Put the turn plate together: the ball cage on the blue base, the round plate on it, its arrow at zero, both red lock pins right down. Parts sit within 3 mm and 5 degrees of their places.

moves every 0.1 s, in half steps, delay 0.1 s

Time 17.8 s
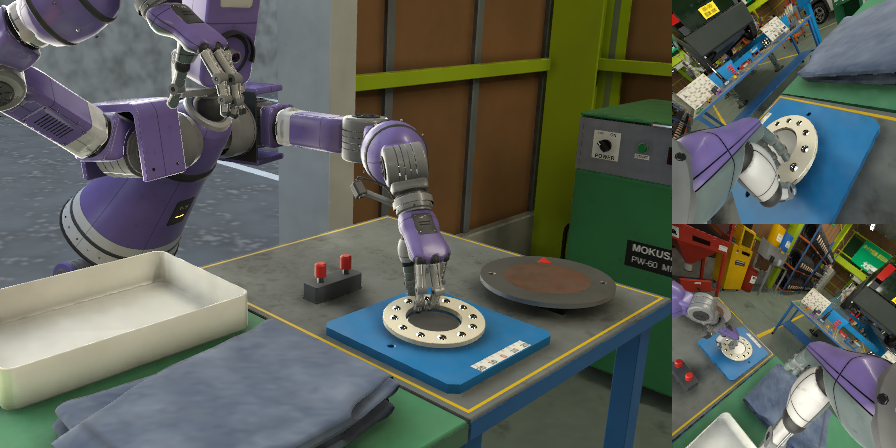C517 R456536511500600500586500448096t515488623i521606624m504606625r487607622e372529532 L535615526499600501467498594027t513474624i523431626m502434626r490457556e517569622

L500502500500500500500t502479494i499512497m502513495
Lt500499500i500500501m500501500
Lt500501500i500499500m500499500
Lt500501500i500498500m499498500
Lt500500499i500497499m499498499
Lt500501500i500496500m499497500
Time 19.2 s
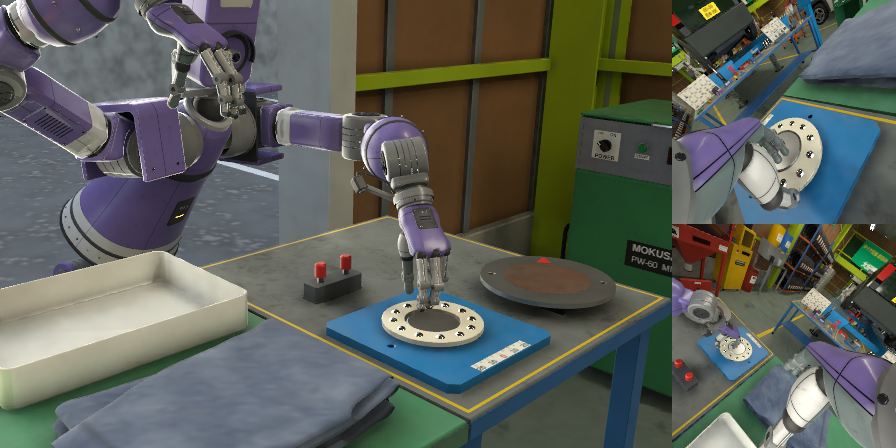C517 R456536511500600500586500448096t515488623i521606624m504606625r487607622e372529532 L535612526499600501467499594047t515482624i524418625m507423625r490459565e517568622

L500440500m499502500
L500468500i500503500
hold
L500500500
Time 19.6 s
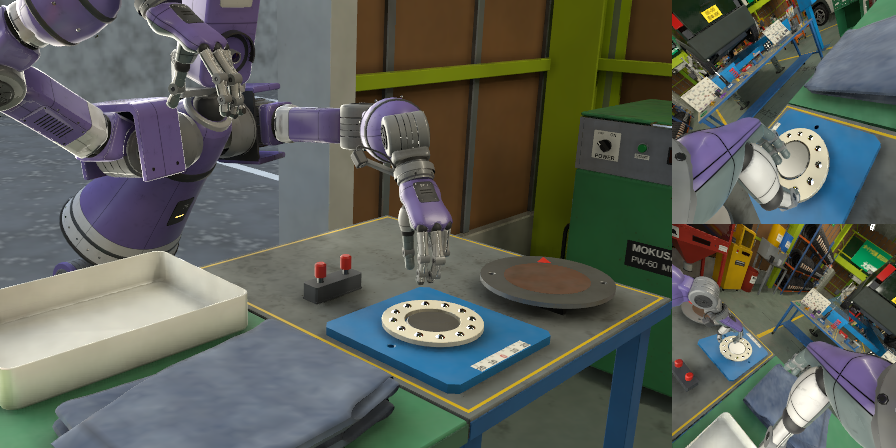C517 R456536512500600500586500448096t515488623i521606624m504606625r487607622e372529532 L535603526499600501467498594043t515482624i524424625m506425625r490459566e516563622

hold
Rt505503501i500503499 Lt500499500
Rt534524502i501513494m500508499r500503499
Rt557554489i503522488m500522494r499512496
Rt553580469i505532477m500535486r497525488
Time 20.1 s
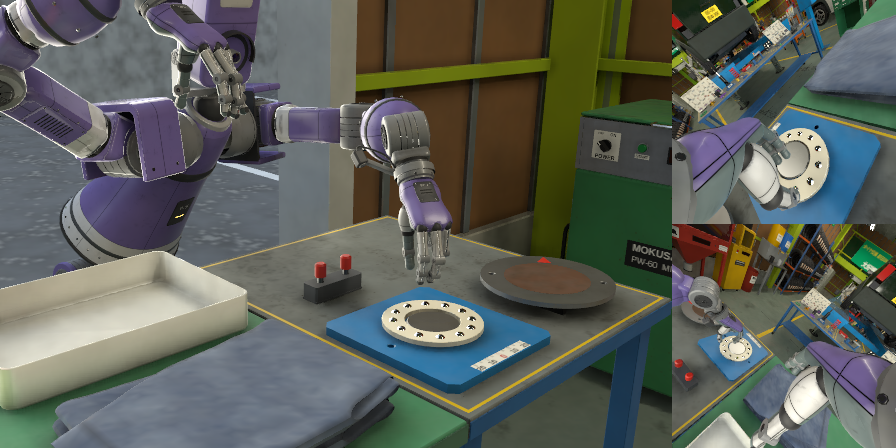C517 R456536512500600500586500448096t536500625i522613621m504611625r487608621e372529532 L535603526499600501467498594042t515482624i524424625m506425625r490459566e516563622

Rt515588454i504524481m500532484r496528484
Rt485566461m501521486r497519486
Ri501504495m501512489r498510491
Rt489509496i499498502m500505495
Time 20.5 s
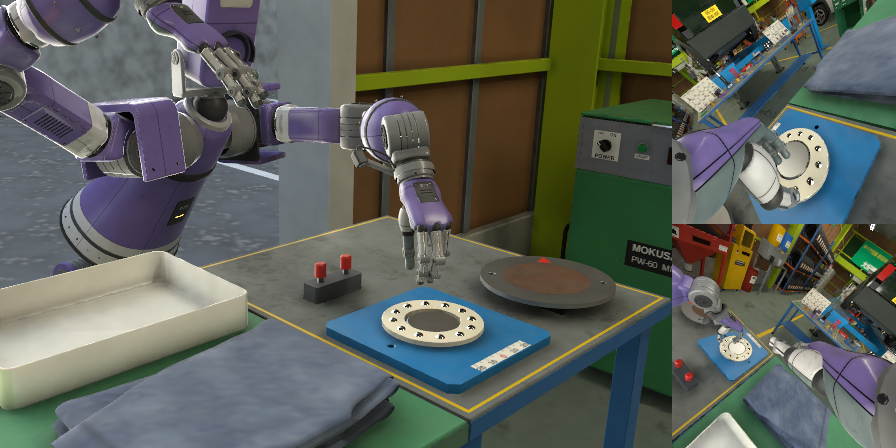C517 R456536512500600500586500448033t566596578i526640601m504648607r484638605e372529532 L535603526499600501467498594042t515482624i524424625m506425625r490459566e516563622

Rt496494505i494477518m499481513r500493506
Rt493480512i491444528m499431520r502453519
Rt483466511i492421521m501400488r505412500
Rt472457502i498431506m502419459r506414461
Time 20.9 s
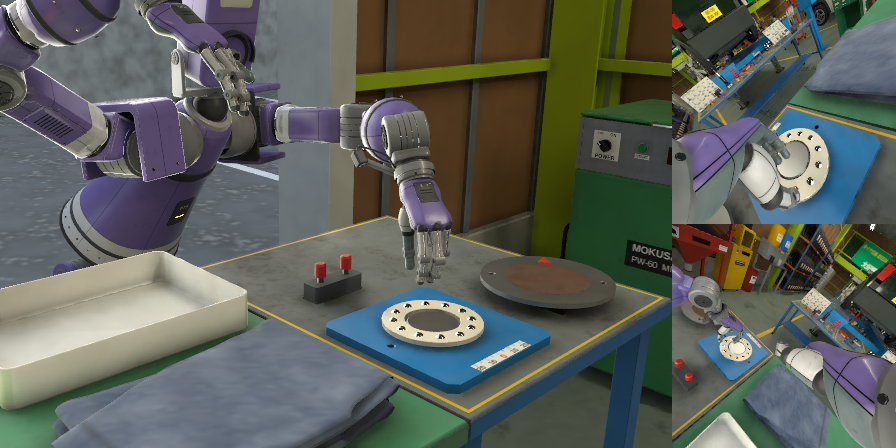C517 R456536512500600500586500448000t554589586i518604625m503604625r484610619e372529532 L535603526499600501467498594042t515482624i524424625m506425625r490459566e516563622

Rt472463494i500460497m502462456r505450450
Rt479476493i501485497r502486467
Ri500496499m501498493
Rt496497497m500500495r500500494
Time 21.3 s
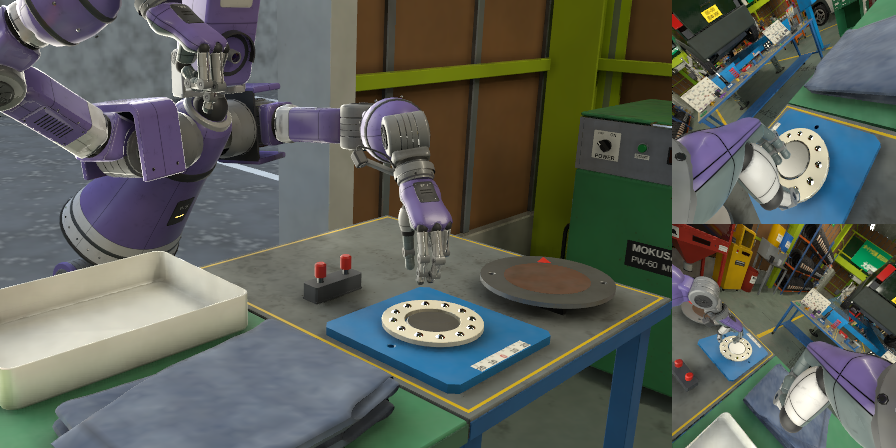C517 R456536512500600500586500448000t524546583i517550625m506544579r490540572e372529532 L535603526499600501467498594042t515482624i524424625m506425625r490459566e516563622

Rt499499499m500500496 Lt505498501i500496500m500499500
Rt499499499r500501496 Lt529484498i501481499m500487503r500501507
Ri500499500 Lt549462486i502459492m500461501r498492534
Lt547443468i503442476m499441489r495451553
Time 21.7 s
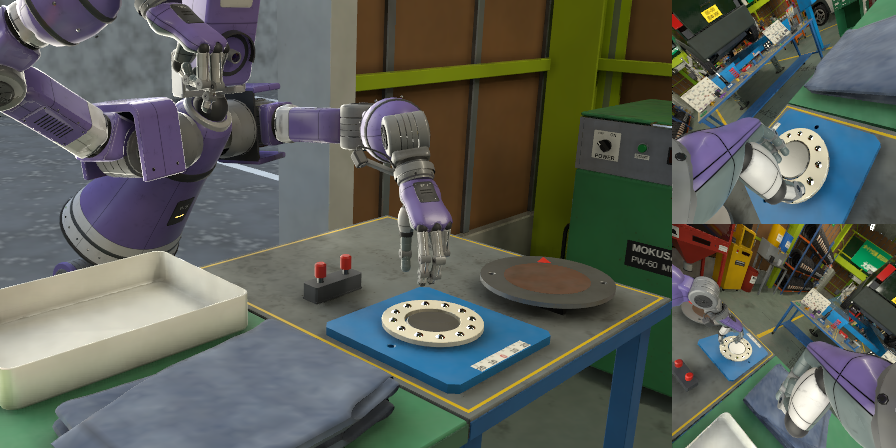C517 R456536512500600500586500448000t521544581i517549625m506544575r490540566e372529532 L535603526499600501467498594044t533474625i524412625m506417627r490460570e516563622

Lt520436456i502454474m498440476r492407531
Lt492448462i500476481r493406496
Lt485470478i500493492m499484487r498442477
Lt492490493i498502502m499498497r501484488
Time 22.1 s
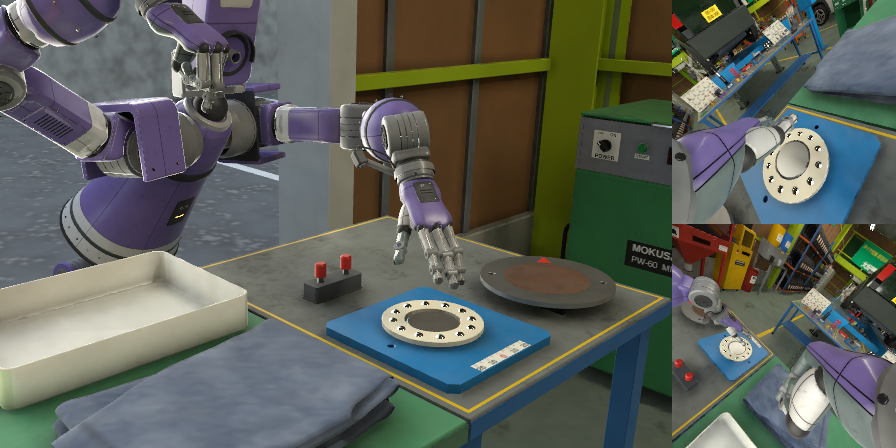C517 R456536512500600500586500448000t521544581i517548625m506544574r490540566e372529532 L535603526499600501467498594032t565403578i527360600m505350606r482366607e516563622

Lt497506506i493523519m499521514r501504504
Lt494521513i490555529m499568519r502542521
Lt483534512i493581521m501598487r505586504
Lt468542502i498569507m502580458r507589466
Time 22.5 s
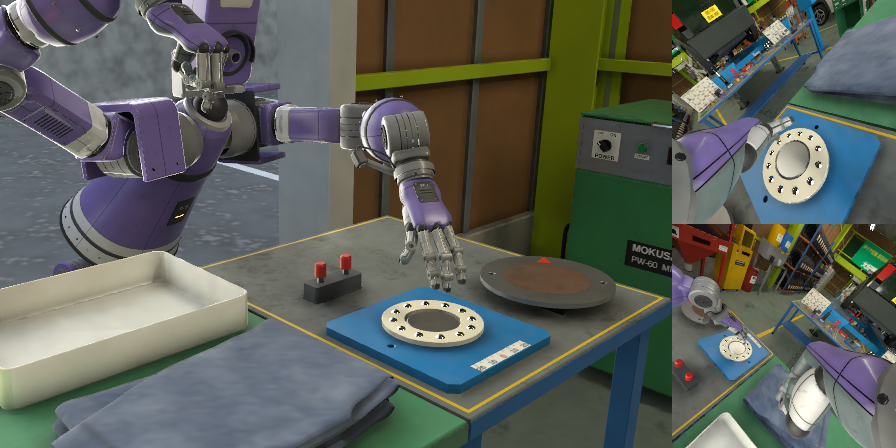C517 R456536512500600500586500448000t521544581i517548625m506544574r490540566e372529532 L535603526499600501467498594001t559412586i518395624m504396625r483384617e516563622

Lt464543495i501537498m502538456r506557450
Lt467544494i500512498
Lt472541492i499505499
Lt473542489i499505499m500501498r500500494
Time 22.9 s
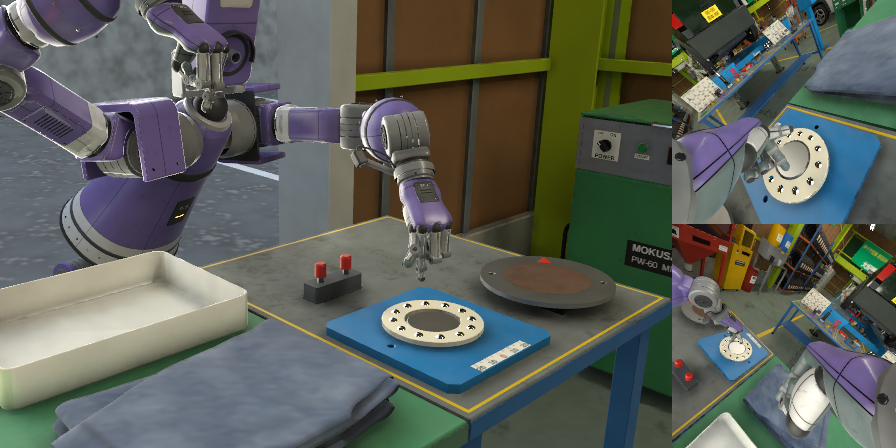C517 R456536512500600500586500448000t521544581i517548625m506544574r490540566e372529532 L535603526499600501467498594000t551413591i515439628m506456579r490461571e516563622

Rr500498505 Lt474542489i499506498m500501498r500499495
Rr500502509 Lt475541490i498506498m500501498
Rr499502509 Lt476541491m500500498
Rr499503510 Lt475543489i497504498
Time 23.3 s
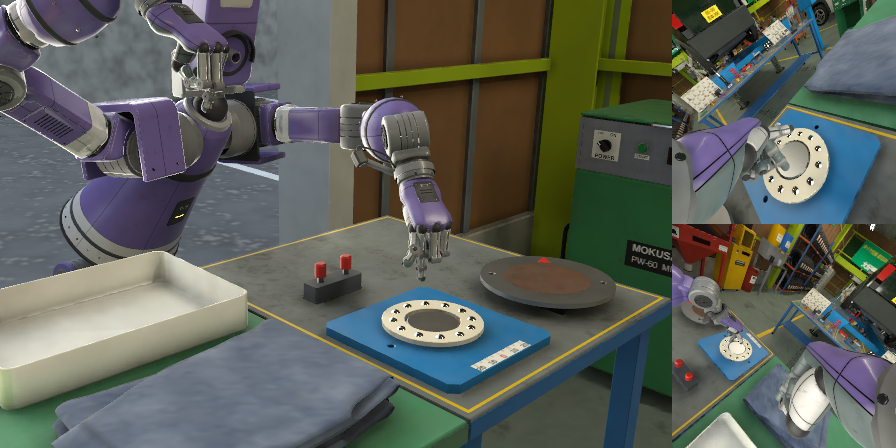C517 R456536512500600500586500448000t521544581i517548625m506544574r490540573e372529532 L535603526499600501467498594000t551413591i515440627m506457577r490460566e516563622

Rr499504510 Li497502499m500499498
Rr499505510 Lt494534493i497502499
Rr499506510 Lt495512500i496500499
Rr500507509 Lt498503498
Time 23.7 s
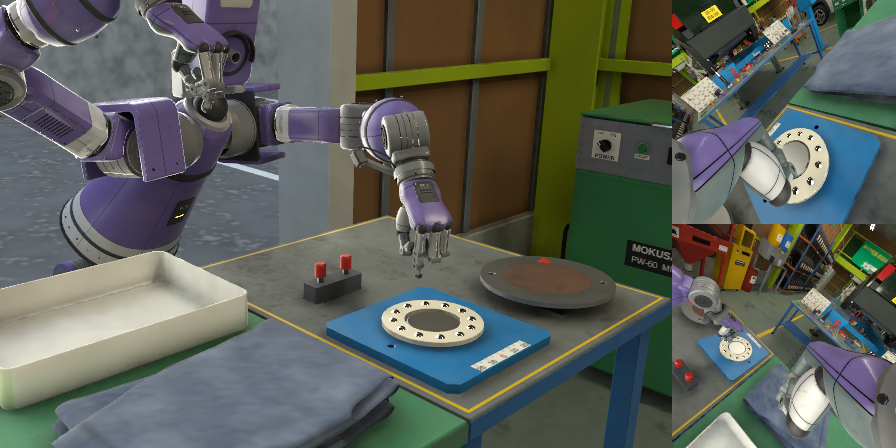C517 R456536512500600500586500448000t521544581i517548625m506544574r488545585e372529532 L535603526499600501467498594000t528454580i517450625m506456575r490460566e516563622

Rr500508509 Lt498502499i497500499
Rr500509508 Lt498501499i497498500
Rr499510508
Rr500508507 Lt499500499i497497500
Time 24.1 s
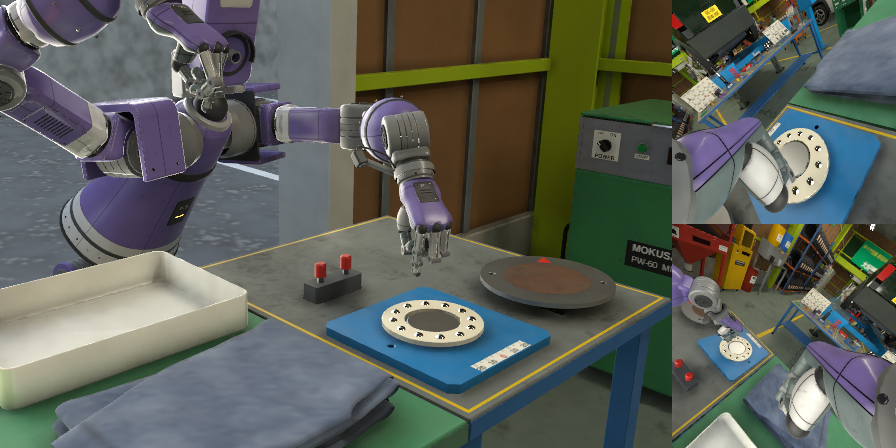C517 R456536512500600500586500448000t521544581i517548625m506544574r488555597e372529532 L535603526499600501467498594000t525457580i517453624m506456575r490460566e516563622

Rr500505506
Rr500503505 Lt499499499i498498500r500502505
Rr500503505 Lr499498509
Rr500503505 Lt499499499r498498509
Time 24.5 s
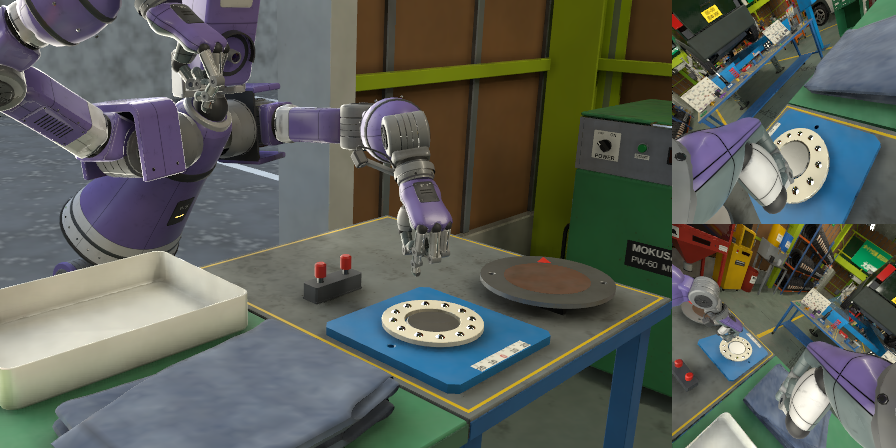C517 R456536512500600500586500448000t521544581i517548625m506544574r488562605e372529532 L535603526499600501467498594000t524457580i517454624m506456575r490461569e516563622

Rr500503504 Lt499499500i499497501r498497510
Rr500504504 Lr499496510
Rr500504504 Lt499500500r500495510
Rr500504504 Lt499500500r500494510
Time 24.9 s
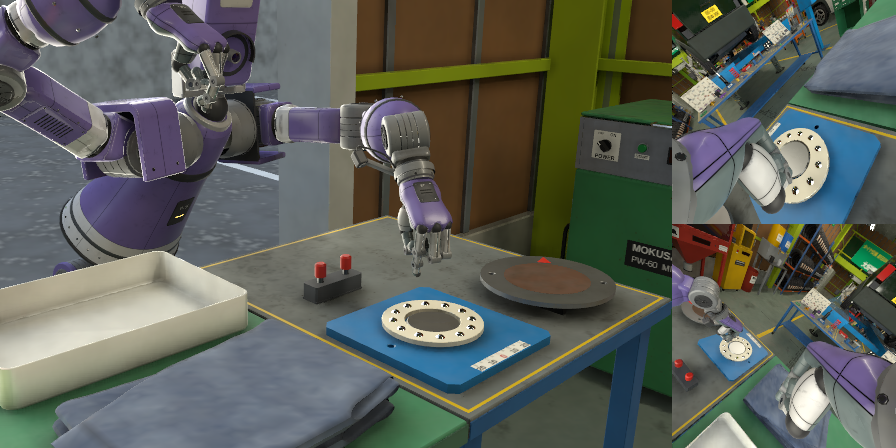C517 R456536512500600500586500448000t521544581i517548625m506544574r488567611e372529532 L535603526499600501467498594000t523456580i517452624m506456575r488457582e516563622

Rr500503504 Lt499500500i500499500r500493509
Rr500504504 Lr500492509
Rr500504503 Lr500491508
Rr500504503 Lr500490508
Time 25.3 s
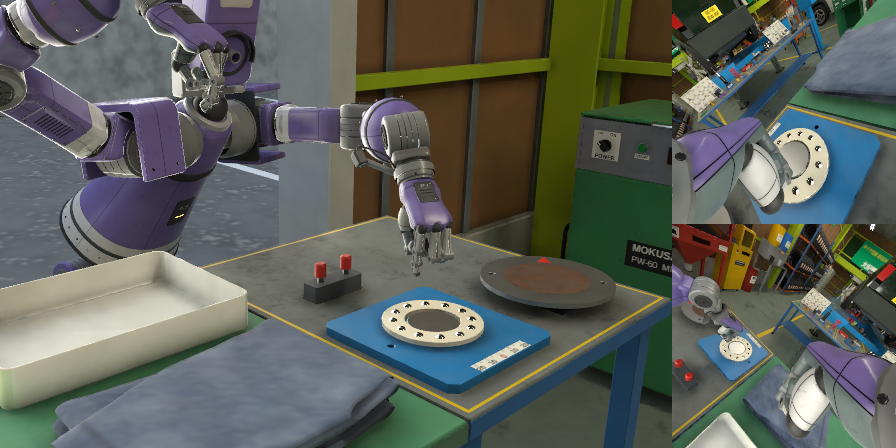C517 R456536512500600500586500448000t521544581i517548625m506544574r488572616e372529532 L535603526499600501467498594000t522456580i518454624m506456575r488448594e516563622

Rr500504503 Lr500492507
Rr500504503 Lr500495506
Rr500505503 Lr500497505
R497502498501502498500 Lr500497505
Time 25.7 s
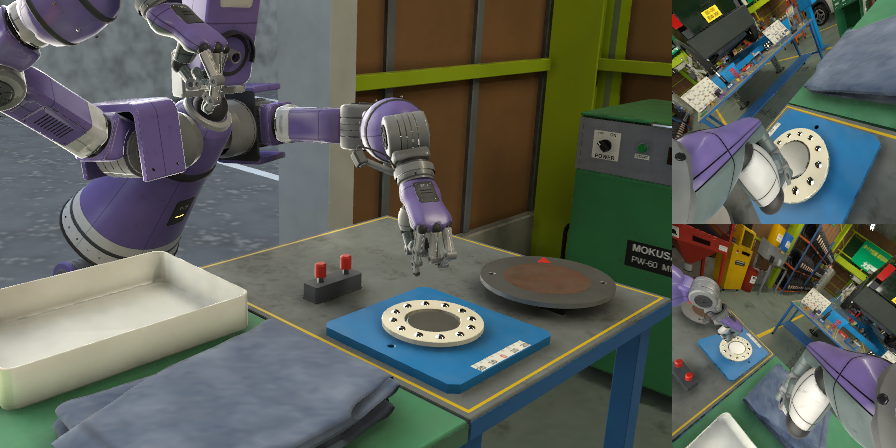C517 R456536512500600500586500448000t521544581i517548625m506544574r488577620e372529532 L535603526499600501467498594000t522456580i518454624m506456575r488438603e516563622

R491502491502504497500 Lr500497505
R484504484503506495500e487512501 Lr500497504
R478508479506508495500e482516502 Lr499497504
R473510476507510493500e480522498 Lr499496504
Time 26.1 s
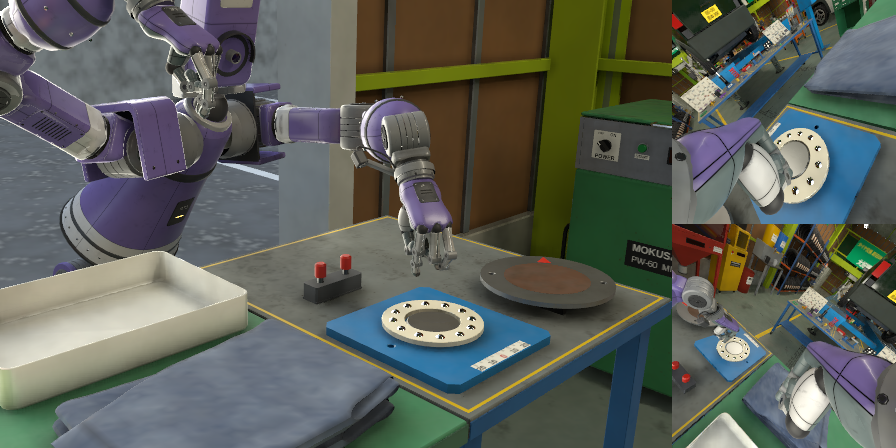C517 R453537509503600502584499445000t521544581i517548625m506544574r488580621e371530532 L535603526499600501467498594000t522456580i518454624m506456575r488435609e516563622

R469514471509514491500e476530496 Lr500496504
R467520470511514491500e475536494 Lr500496504
R469526468512514489500e476542493 Lr500496504
R471532468514514488500e477546491 Lr500496503
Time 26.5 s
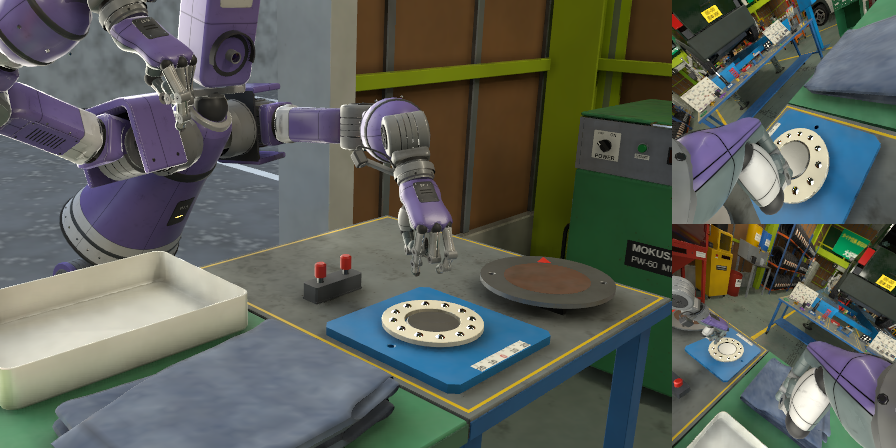C517 R447541504510599509578498438000t521544581i517548625m506544574r488580621e366537531 L535603526499600501467498594000t522456580i518454624m506456575r488429614e516563622

R477538469516514487500e481552489 Lr500496503
R485540472518512488500e488554486 Lr500496503
R494544477518510488500e497554483 Lr500496503
R504546481520506489500e504556481 Lr500496503
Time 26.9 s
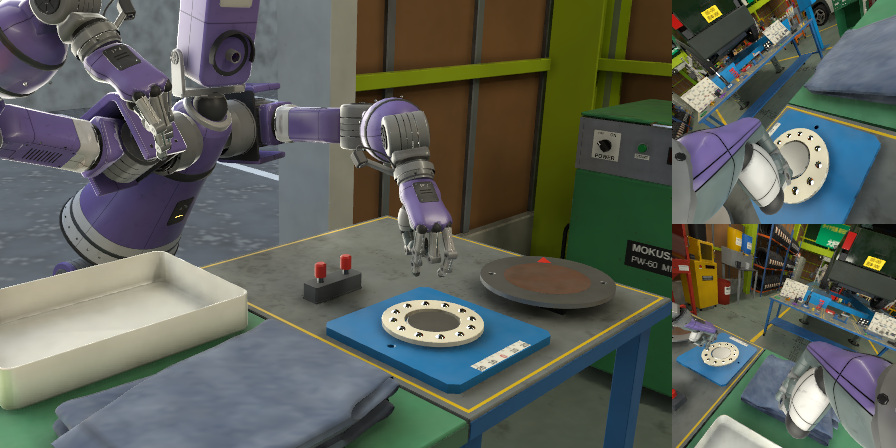C517 R443549498521596520572499430000t521544581i517548625m506544574r488580621e362548529 L535603526499600501467498594000t522456580i518454624m506456575r488424619e516563622

R518546485519504491500e513554478 Lr500496502
R530544492517502490500e519552477
R543540501516498492500e528548474
R555534509513494495500e540542472
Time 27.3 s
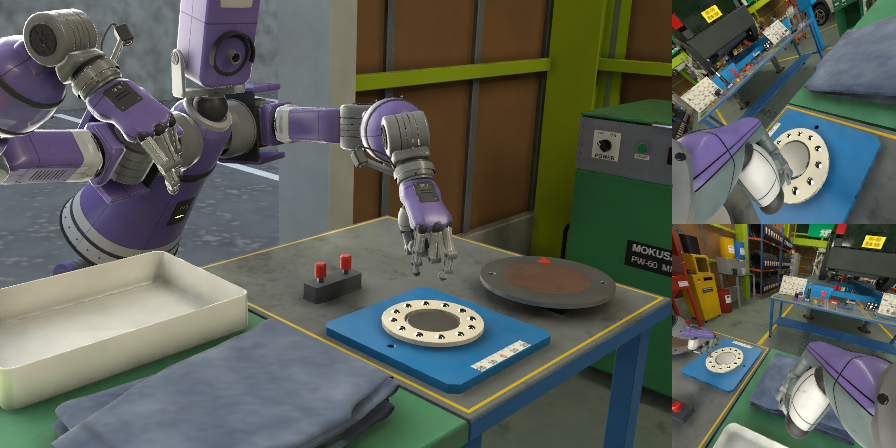C517 R448558496529590532570502429000t521544581i517548625m506544574r488580621e364560524 L535603526499600501467498594000t522456580i518454624m506456575r488420621e516563622

R563528518512492496500e548534470
R569520524508492499500e551522472 Le502498501
R573510529504490498500e556512473
R578500535500490500500e561500477 Le501500498
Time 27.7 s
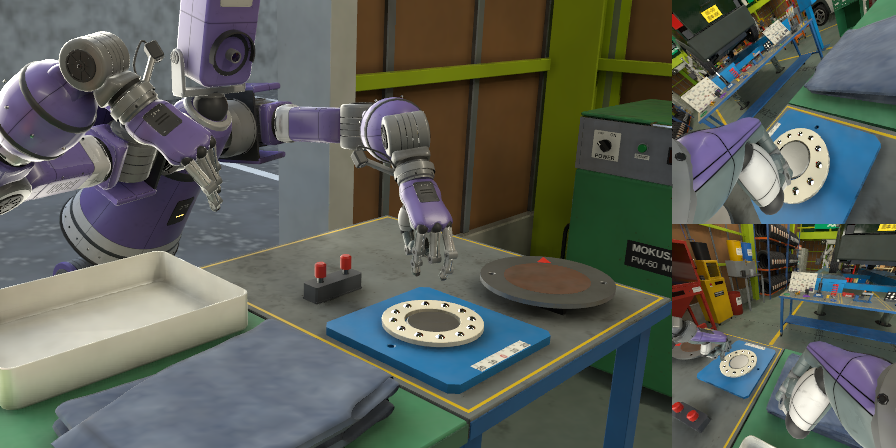C517 R461563499529587540574506433000t521544581i517548625m506544574r488580621e373567518 L535603526499600501467498594000t522456580i518454624m506456575r488420621e516563622

R577496540498490503500e558488477
R566490539495490504500e552482485 Le500496500
R560488540492490504500e550476488 Le500494500
R554484538489494505500e546472493
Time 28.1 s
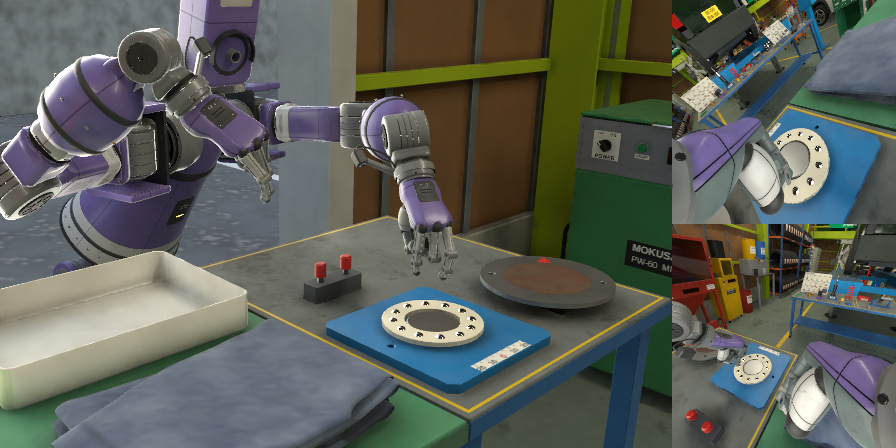C517 R476562508524588541579507439000t521544581i517548625m506544574r488580621e386565514 L535603526499600502467498594000t522456580i518454624m506456575r488420621e515562622

R548482536489496505500e541468497
R542482534488496504500e537464499
R534484529488496504500e530464502
R527482524488498504500e525468503
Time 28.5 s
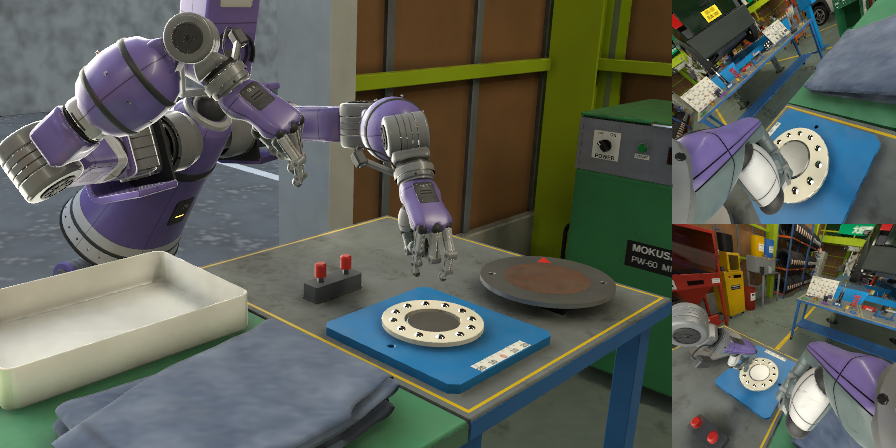C517 R486558515519592533581504441000t521544581i517548625m506544574r488580621e395559513 L535603526499600502467498594000t522456580i518454624m506456575r488420621e516562622

R522484521489500505500e519470504
R517488517490500503500e514472505
R512490511492500501500
R507494507494500501500
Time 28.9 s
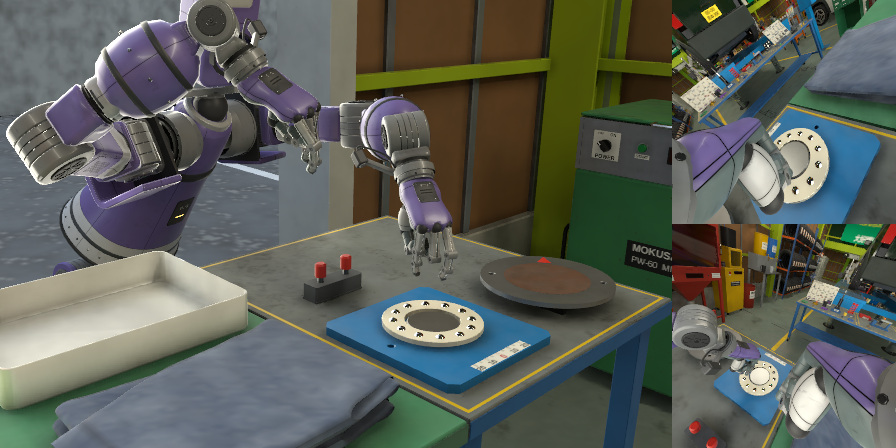C517 R490555519516595526581502442000t521544581i517548625m506544574r488580621e400552514 L535603526499600501467498594000t522456580i518454624m506456575r488420621e516562622

R504496505
hold
hold
hold
R519512504504502498500 L521498519494490508500
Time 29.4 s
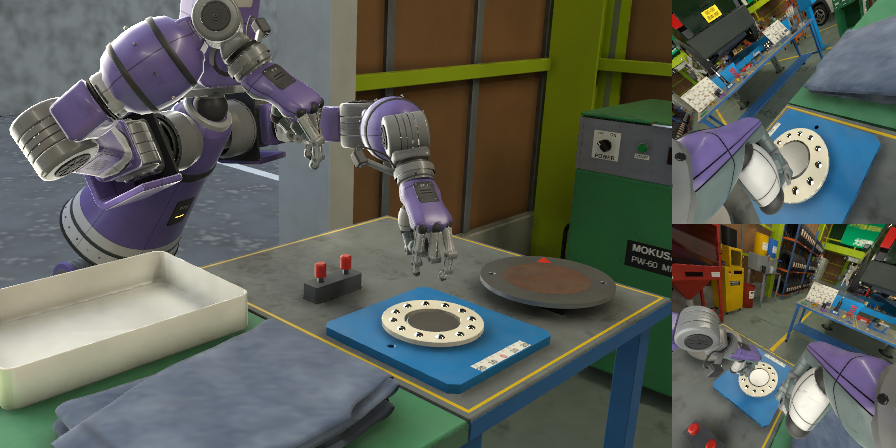C517 R491555520516596525581501442000t521544581i517548625m506544574r488580621e401551514 L535603526499600501467498594000t522456580i518454624m506456575r488420621e516562622

R543524508508504496500 L542496537488482514500
R561532514512504494500 L558496550485478518500
R568536514514504490500 L560496554483476520500
R573540515517504490500 L559496556482474519500
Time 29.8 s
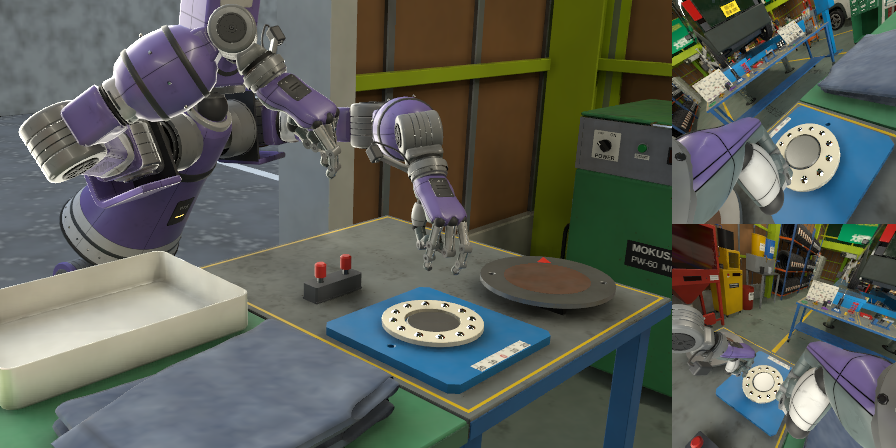C517 R499559522519594529580502440000t521544581i517548625m506544574r488580621e405552513 L542602532491599494457502590000t522456580i518454624m506456575r488420621e522564631

R576542517517506490500 L559496556482474519500
R581544518517506490500 L561496555482474522500
R579542516515506489500 L560496554483476520500e522514562
R577542515515506489500 L555496554483476520500e519512560
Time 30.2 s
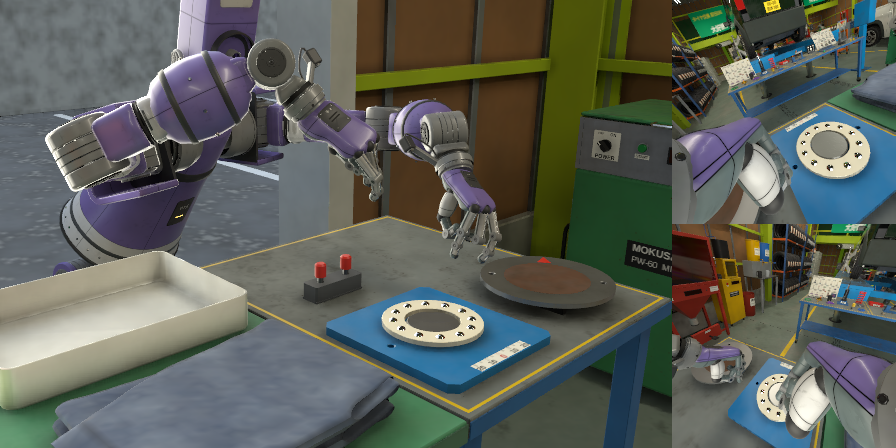C517 R515567525526588540578505438000t521544581i517548625m506544574r488580621e415555513 L554601544480595478440506580000t522456580i518454624m506456575r488420621e530568646

R579544516518506488500 L557496557483476520500e516514560
R581544518518506488500 L559498556482476519500e513518558
R579544516517506490500 L557498555482476519500e510518556
R579544516515506489500 L557498555483474520500
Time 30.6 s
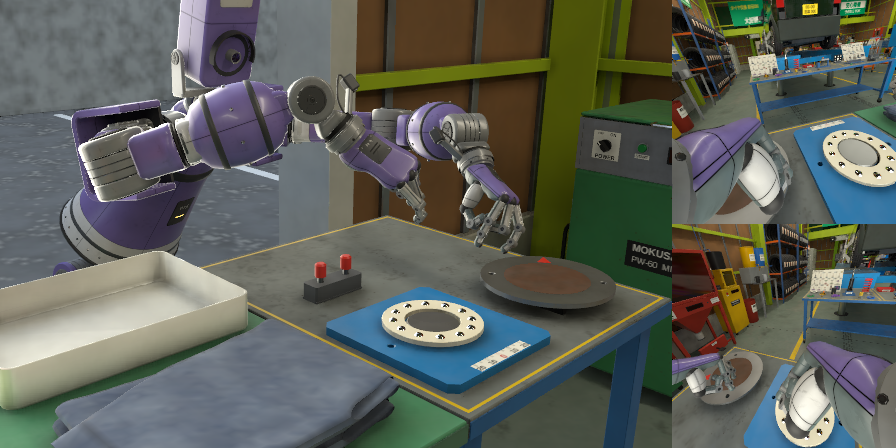C517 R533576529534580549576507435000t521544581i517548625m506544574r488580621e425560514 L566600555472588462426506567000t522456580i518454624m506456575r488420621e533571658

R581544518515506489500 L559496556483474520500
R581544518517508490500 L557498555483474520500
R581544518517508490500 L559498556482474519500
R579542516515506489500 L557498555482476519500
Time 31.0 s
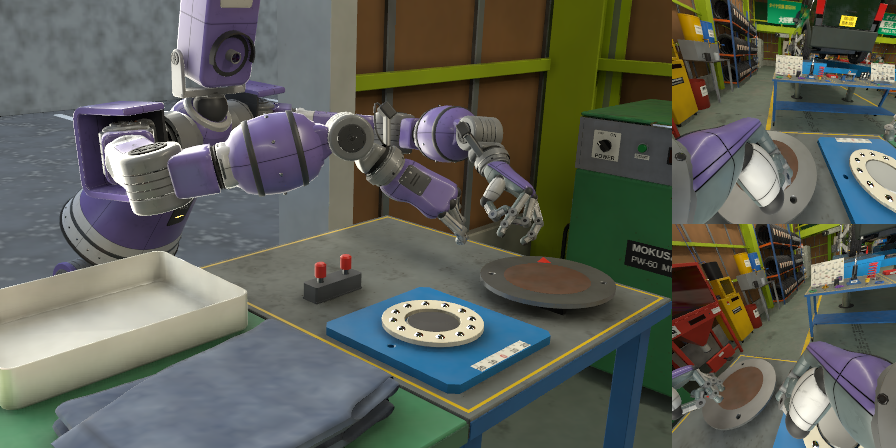C517 R550585533542571557574510433000t521544581i517548625m506544574r488580621e438566518 L578599566469578446414502552000t522456580i518454624m506456575r488420621e534575669

R576542517515506489500 L555496554482476519500e499508536
R570542515515506489500 L555500554483476520500
R562542512514506490500 L555502554483474520500
R546546508513506492500 L547516548482476519500
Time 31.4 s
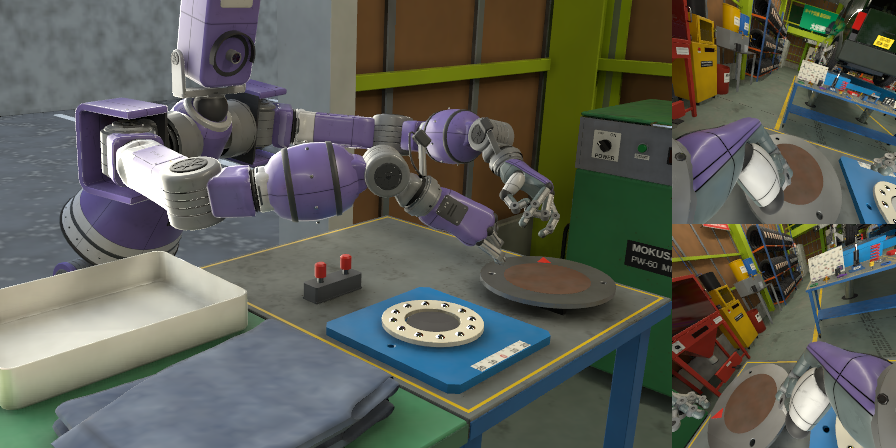C517 R566594537549561563572513432000t521544581i517548625m506544574r488580621e450573525 L590598576470565431407495536000t522456580i518454624m506456575r488420621e534577676

R528546505510504492500 L535530537484480516500
R512542501506502495500 L519538521489484512500
R504538501504502498500 L507538507494490508500
R501522498 L500524500
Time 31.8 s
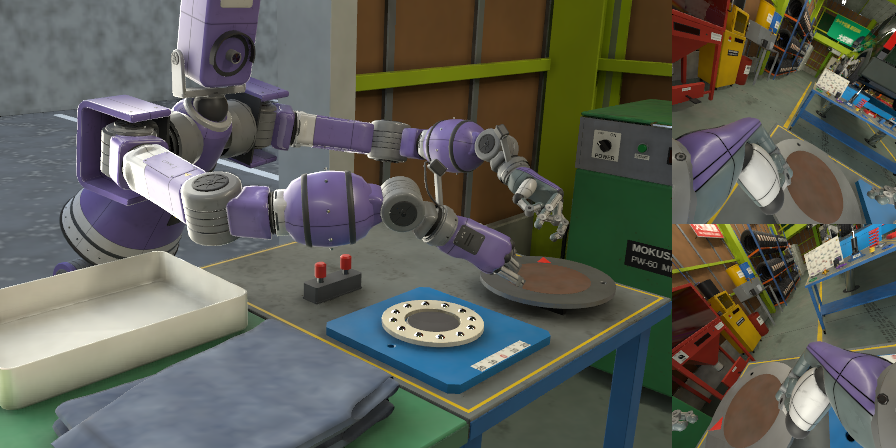C517 R573603539553553566571515431000t521544581i517548625m506544574r488580621e455581529 L598602584474553420403486522000t522456580i518454624m506456575r488420621e533582681

hold
hold
L500500500
R500504500 L500504500
R500522500 L500522500
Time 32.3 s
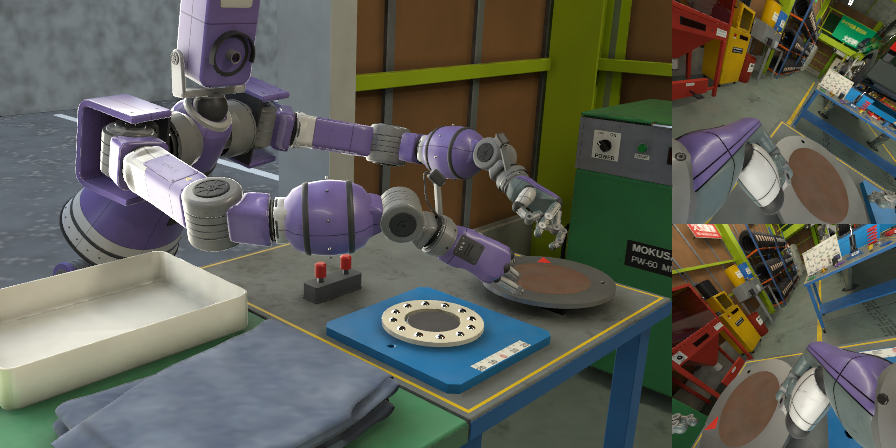C517 R573606538554553566571515431000t521544581i517548625m506544574r488580621e455582529 L598606584474552419403485521000t522456580i518454624m506456575r488420621e533584681

R500540500e500514503 L500540500
R500544500503500502500 L501544498500500503500
R504534501505498503500 L501536496500500507500
R509522509507498507500 L498522486502502511500
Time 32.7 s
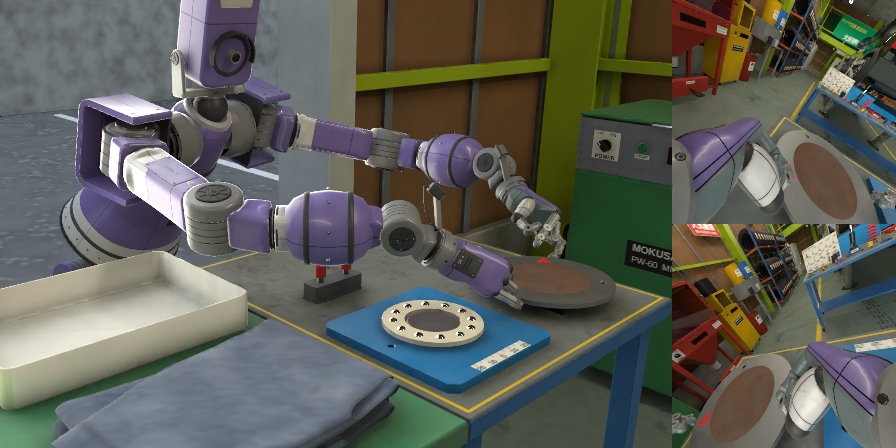C517 R573612538553552566571516431000t521544581i517548625m506544574r488580621e455585530 L598612584474552419403484521000t522456580i518454624m506456575r488420621e532587680

R515508518509498511500 L493508478504504512500
R516502523507498507500 L490500473503502510500
R514502525502500501500 L487500476502500501500e502490490
R510500524490504490500 L485500480499496487500
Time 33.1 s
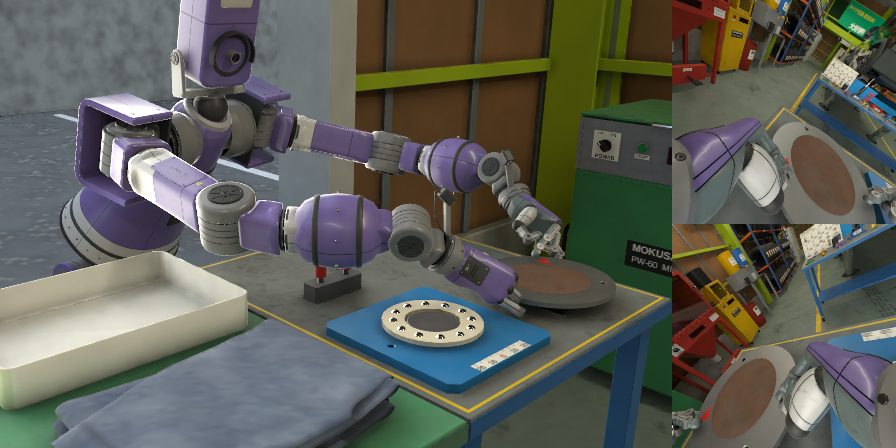C517 R576615542549551570571524433000t521544581i517547624m506544574r488580621e460585534 L596615580469551420405476522000t522456580i518454624m506456575r488420621e532587675

R506498526481506482500 L483496483496494475500
R503494527479504481500r500501500 L481492482492494473500r500500501
R504484529481504482500 L481480482492496473500
R504470529484502481500r504497501 L479466481493498475500r504505501
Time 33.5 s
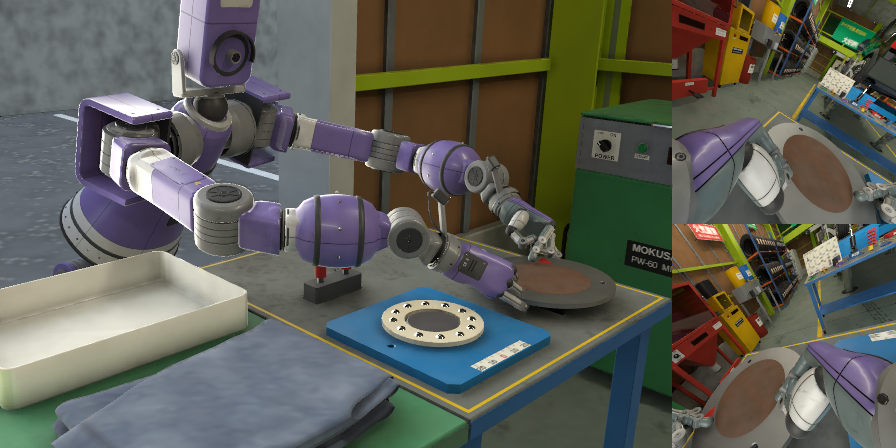C517 R577615545557553563569510429000t521544581i518546624m506544574r485583621e457585532 L594615577479554418402490518000t522456580i518454624m506456575r485416621e532587679

R504458529485498482500r507492501e496492495 L481454482493500478500r507509500
R504458525489496488500r508488500 L483454483r508515499
Rr508486500
hold
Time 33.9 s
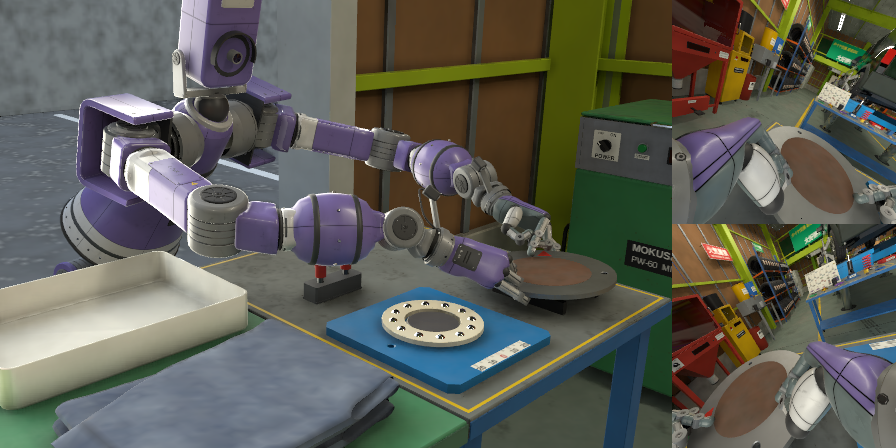C517 R577612546563553556567499426000t521544581i518545623m506544574r482586622e455585530 L593612576488554416401501515000t522456580i518455624m506456575r482415622e532586683

hold
hold
hold
hold
R500460524495496494500 L485460480497510493500
